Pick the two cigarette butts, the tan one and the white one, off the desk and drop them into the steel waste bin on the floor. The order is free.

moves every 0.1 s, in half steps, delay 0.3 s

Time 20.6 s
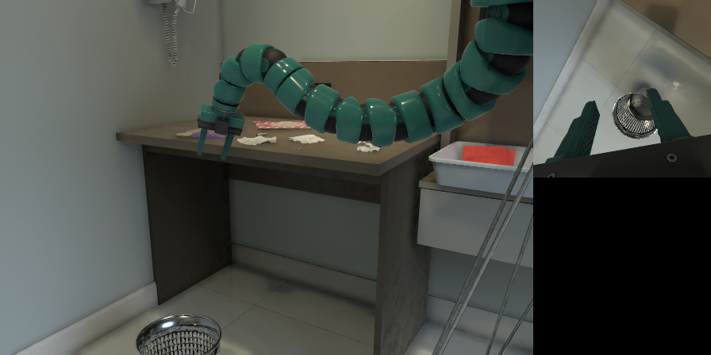C514 R464557555471592525594523527054e524518511

R567478608511484489500
R571490606513484489500e551486575
R568496598511484489500e563480572
R564498588509486491500e560480568
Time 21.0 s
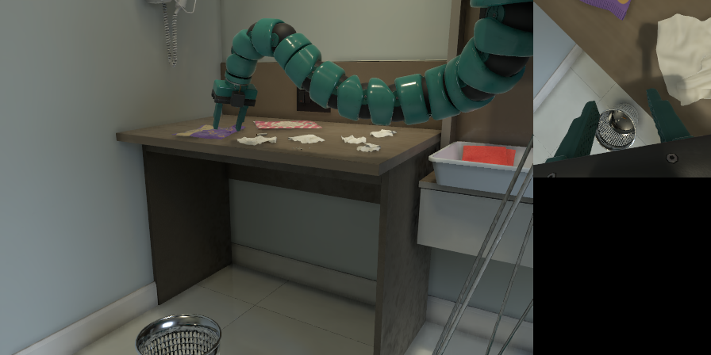C514 R476546576475592531591512539054e532509527

R553496577508490496500
R546498561506494498500
R537498550504496498500
R528496538
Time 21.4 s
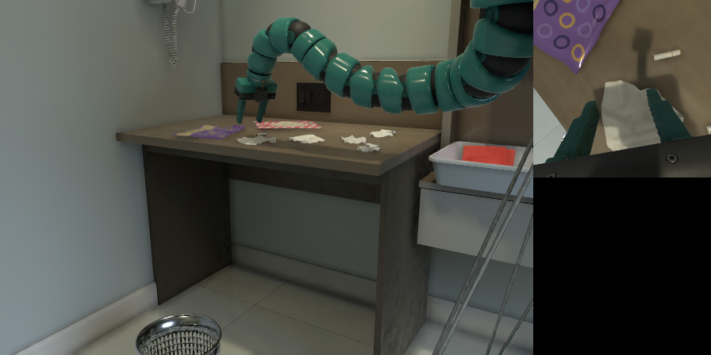C514 R490545597478591535587502549054e544505541

R513496519
hold
R500496498
hold
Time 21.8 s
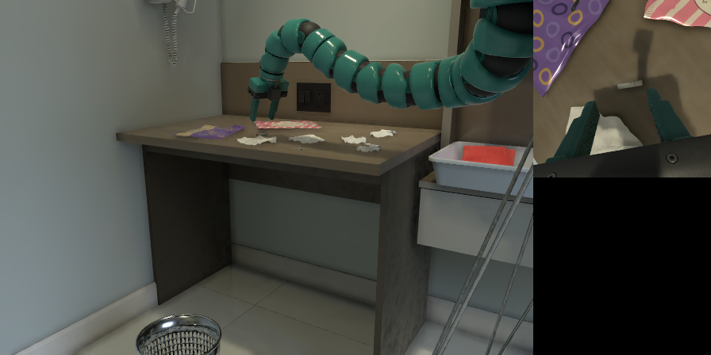C514 R497546607479591536586500551054e548505547

R502502500
R499516508
R497530514500502500500
R495536516
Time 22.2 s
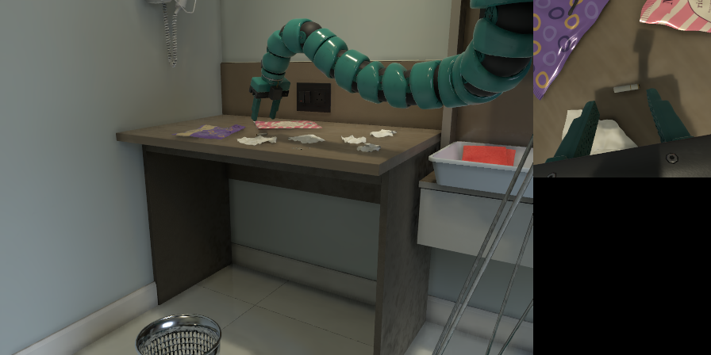C514 R497546607479591536586500551054e548505547

R493536514
R495530512502502502500
R494522506
R496512504
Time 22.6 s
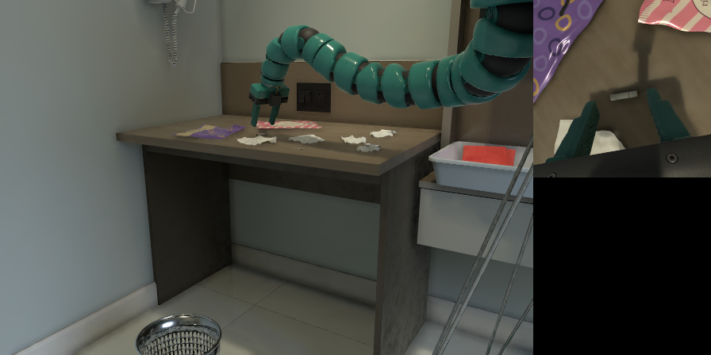C514 R496552611479591536587500550054e548508550

R496508502
R498504502
R500502500
hold
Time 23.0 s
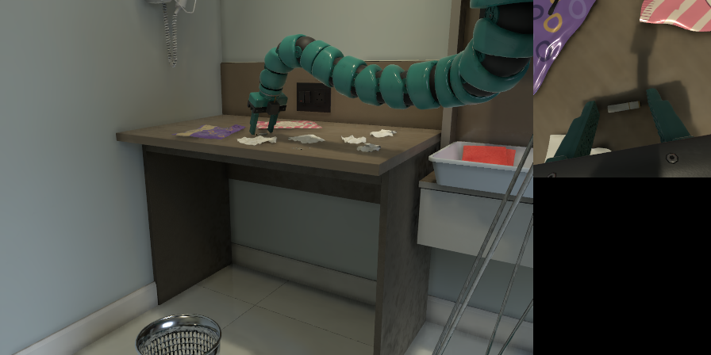C514 R495557613479591537587500549054e547510550

hold
R500496496500498500469
R501486490500490500500
R503474484500480500500
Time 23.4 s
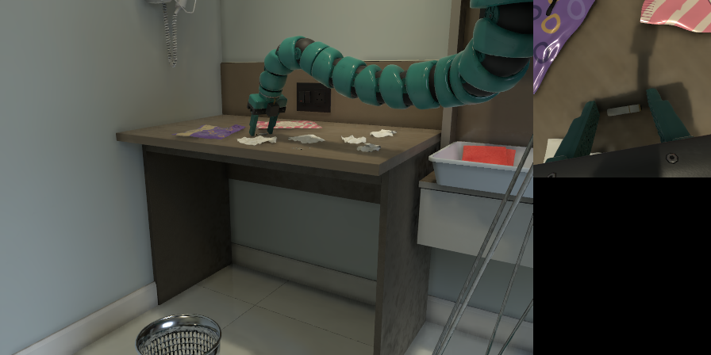C514 R495558613479590537587500549054e547510550

R501476480500464500500
R497484478500450500500
R499490478500444500500
R497490476500442500500
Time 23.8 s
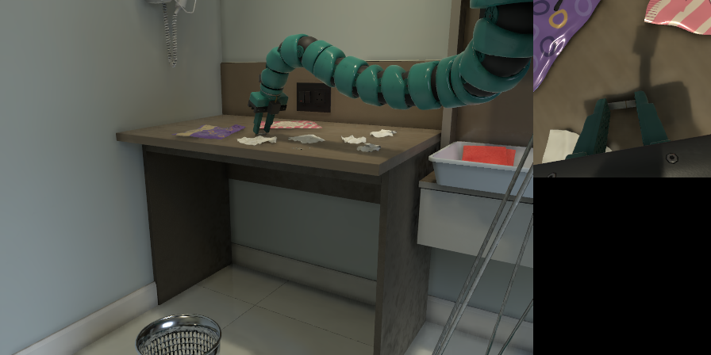C514 R495555611475590534581500559023e550509551

R494494474500442500500
R494496474500442500500
R494500474498442500500
R494502474498442500500
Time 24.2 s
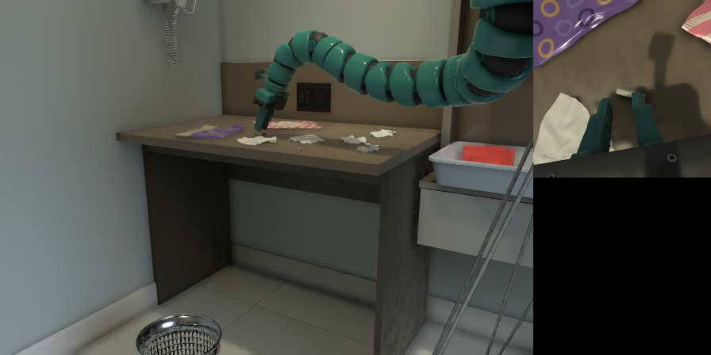C514 R494553606463590522551500586023e557506555

R495502476500442500500
R495504478500446500500
R495510482500458500500
R493510486500472500500
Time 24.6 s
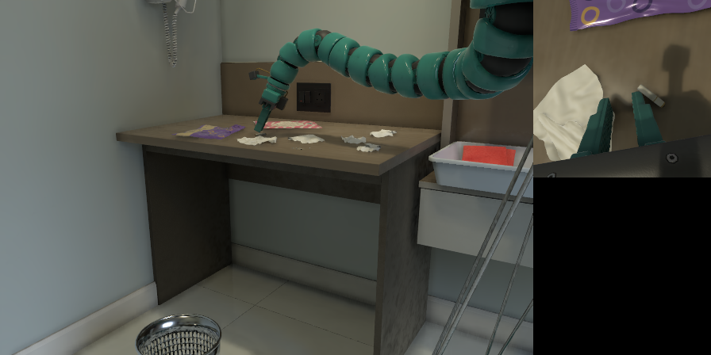C514 R493554602458591504510500600023e559501561

R493512490500484500500
R494508496
R498506498
R500504498
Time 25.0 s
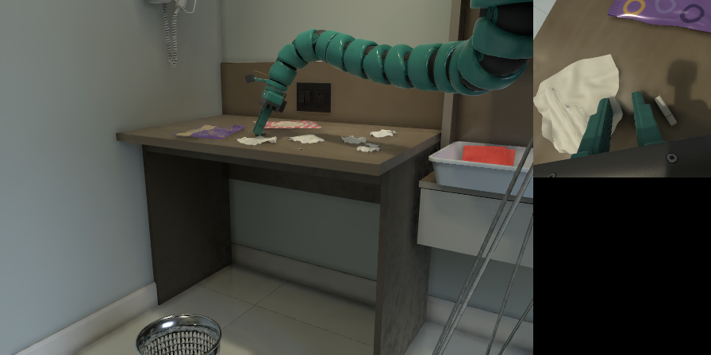C514 R492557599458591492482501598023e557499564

hold
R500498498
hold
hold
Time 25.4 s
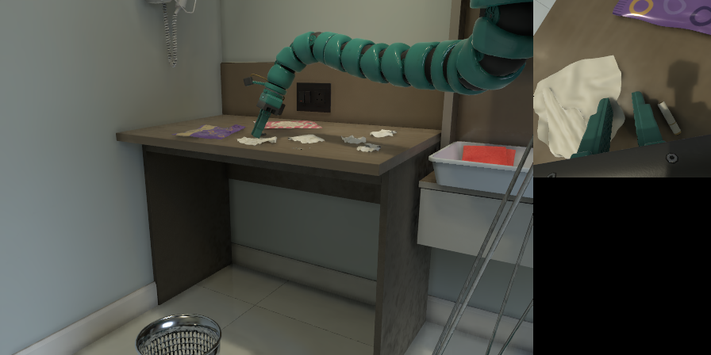C514 R491558598458590491481500598023e556499564

R502484498500514500500
R500472500500530500500e513490487
R500468504502544500500e517492483
R502474508502554500500e514494475
R505478510500560500500
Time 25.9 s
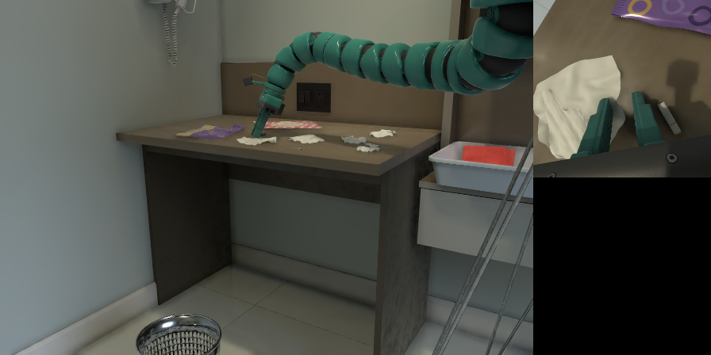C514 R491556599458591494488501599023e558499563

R507482514500562500500
R507482518500562502500
R511486519500560500500
R511488521500560500500
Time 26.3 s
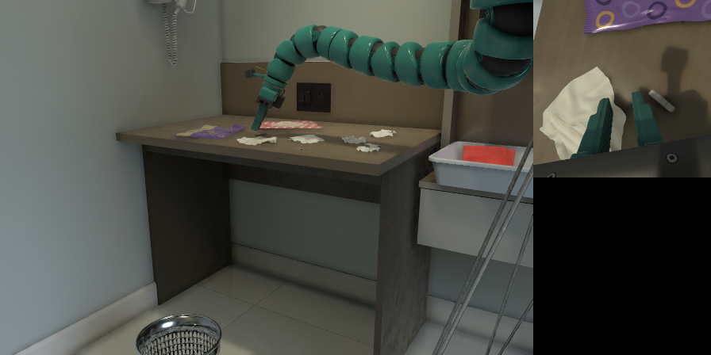C514 R491551601460591512528500596023e560496557

R511490523500560500500
R513496521500562500500
R515496519500558500500
R509492511502536500500
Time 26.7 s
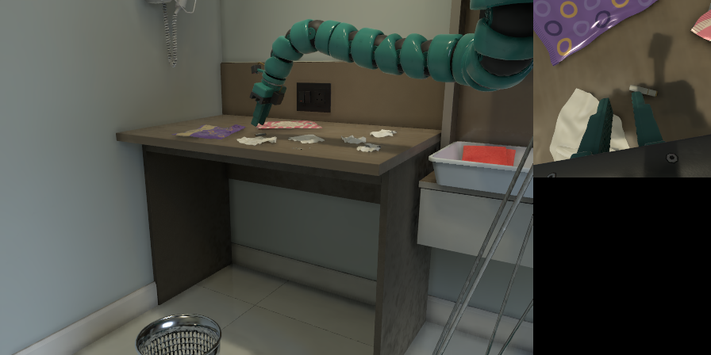C514 R493549606469591528567500574023e557491553

hold
hold
hold
hold
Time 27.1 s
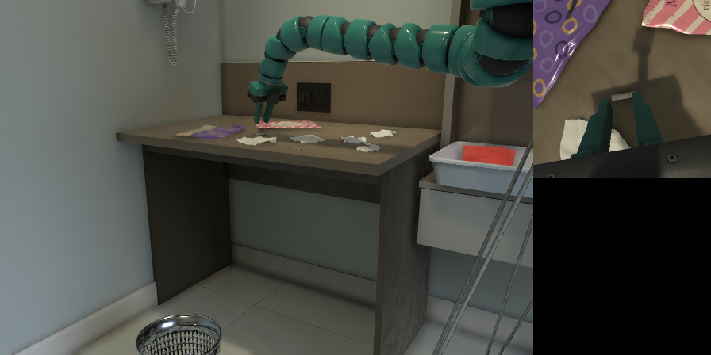C514 R495548610480591537588500548023e553488552

hold
R500498496
hold
R500498496
Re494546498
hold
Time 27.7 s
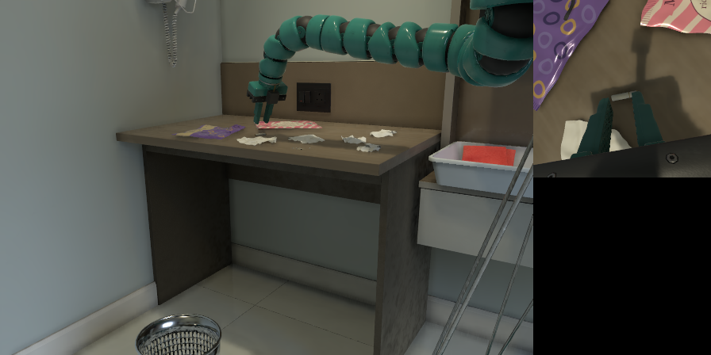C514 R495549609480591537587500548023e553488552

R502502500500502502531
R500510504500500500500
R496522506
R495528508
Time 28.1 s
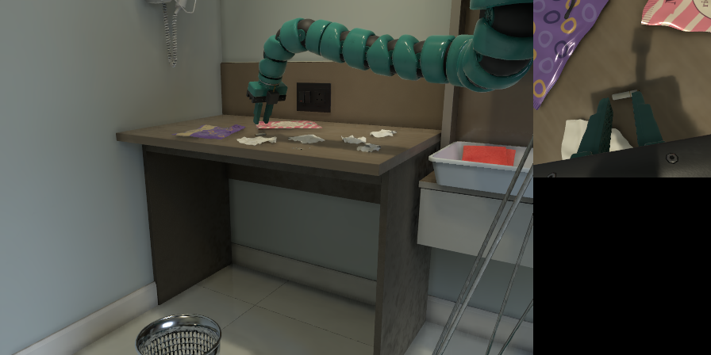C514 R495549609480591537588500548023e553494551

R495526508
R496518506
R498512504
R498508502
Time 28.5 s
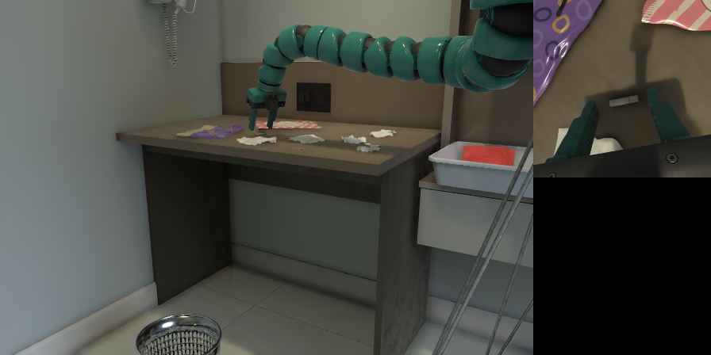C514 R494555611480591537588500548054e551496553

R496504500
R498502500
R500500500
hold
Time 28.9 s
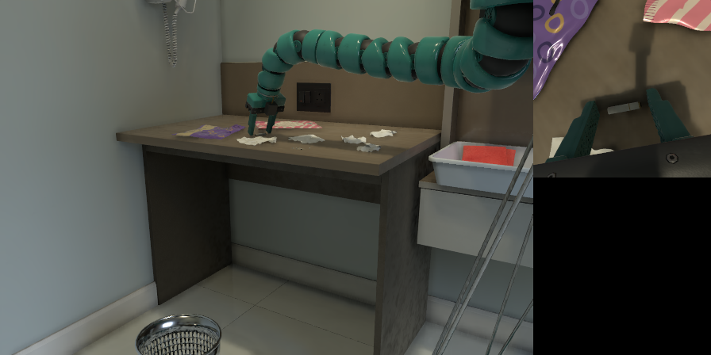C514 R494558612480591537587500548054e550497553

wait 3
R502498500
R502496500
hold
hold
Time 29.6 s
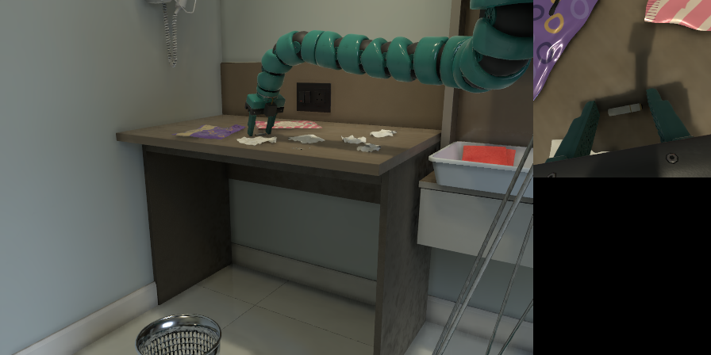C514 R494558613480591537588500548054e550497553

hold
R500498498500500500460
R502498498500500500460
R502498498500500500460
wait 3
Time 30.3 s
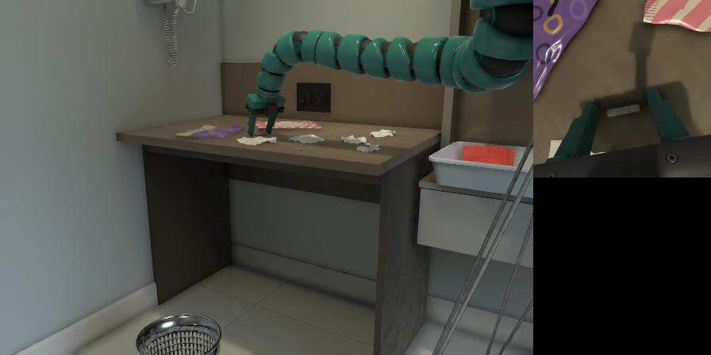C514 R494558613480591537588500548054e550497554

hold
R500496498502500500460
R500496498502500500490
R500498498500500500490
R502498498500500500490
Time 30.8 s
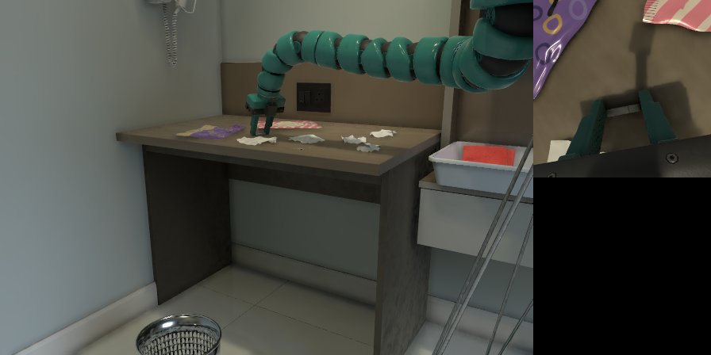C514 R494558613480591537588500548037e550497553

hold
hold
hold
hold
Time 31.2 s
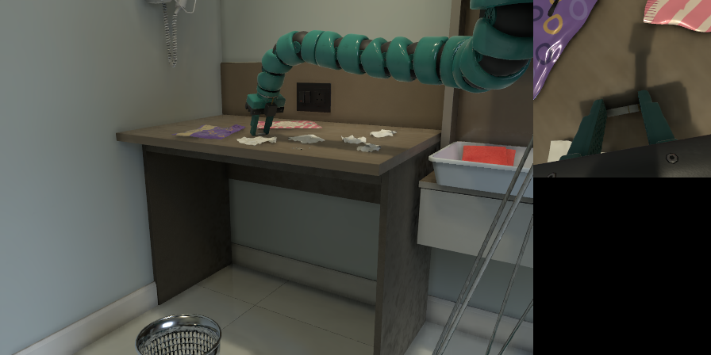C514 R494558613480591537587500548037e550497553

hold
R499476490
R495456478
R477450457498498502500
R454460435496498502500
R437476422496498504500
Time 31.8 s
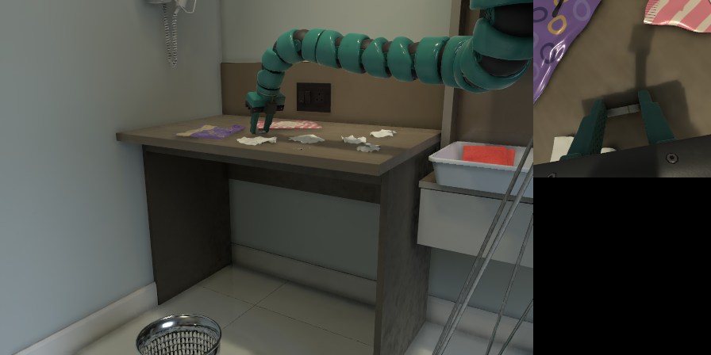C514 R494553611480590537588500548037e550495552

R426490414496498504500
R422496413494498506500
R424498413494498506500
R428498408494498506500
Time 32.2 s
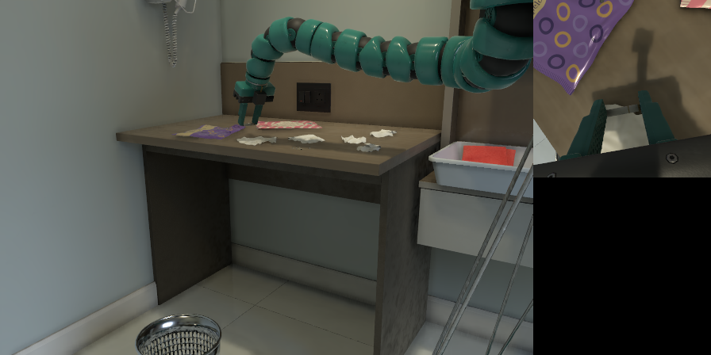C514 R481548596476591535587504550037e544494545

R432504406496498506500
R440520408496498506500e469512456
R448540409494498506500e475518457
R459558416494498506500e484534463
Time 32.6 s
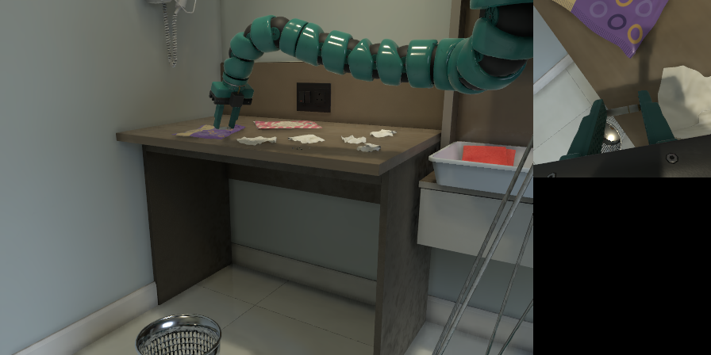C514 R465548577472591531586509550037e534495535

R465572422494498506500
R474582430495498508500
R480584437497498508500
R487572449496498506500
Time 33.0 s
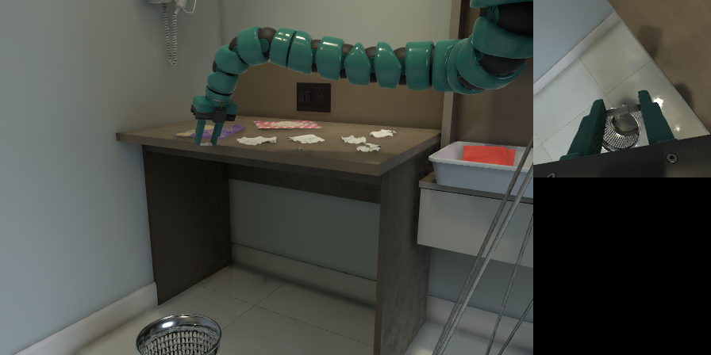C514 R456561559468591527585515551037e530502526

R490556465496498504500e497560478
R492548470e496570470
R492554468498498504500e498566470
R491572458498498504500
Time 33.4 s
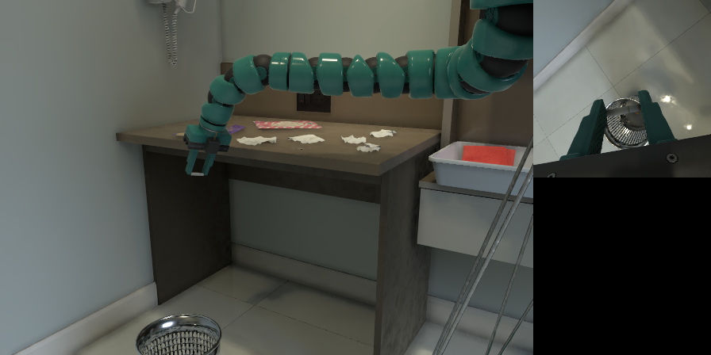C514 R452576549464590524583520552037e529512520

R487586447496498506500
R484594441494498506500
R484594443495498508500
R487594445497498508500
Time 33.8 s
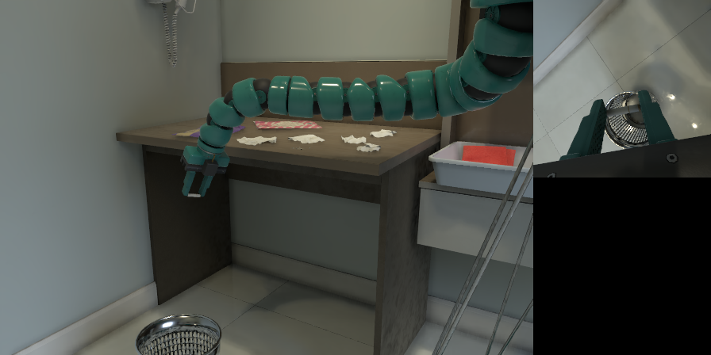C514 R449591540461590521582523552037e528525514

R486596443497498508500
R484596443494498506500
R485592445494498506500
R485592445497498508500
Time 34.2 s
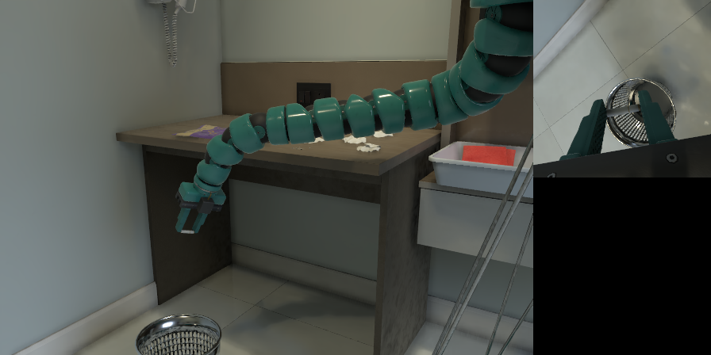C514 R446612528456588517580529552037e526538508

R487590447497500508500
R487582453
R489572459
R490556467
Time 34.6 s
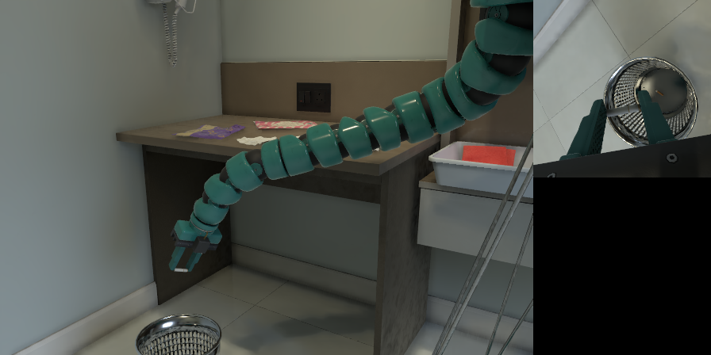C514 R443633516452587513578535552037e523553500

R493540478
R493516490
R498502496
hold
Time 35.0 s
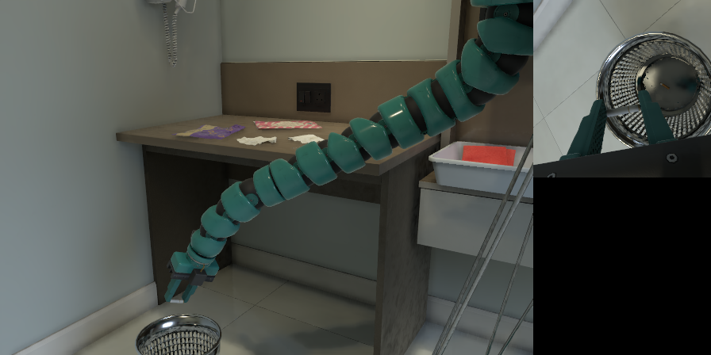C514 R441646509451586513578536552037e518560494

hold
R502498500500500500530
hold
hold
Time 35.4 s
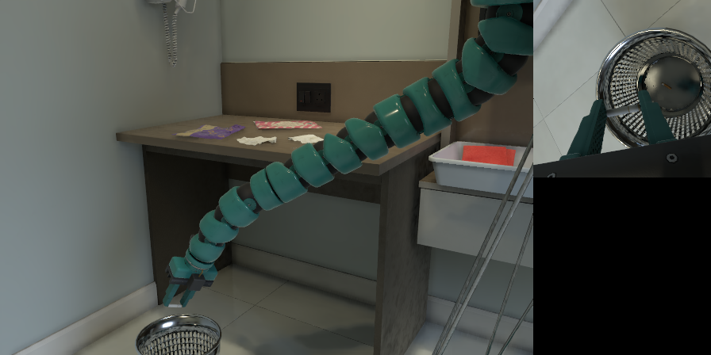C514 R440647509451586513578536552037e517560493

hold
hold
hold
hold
hold
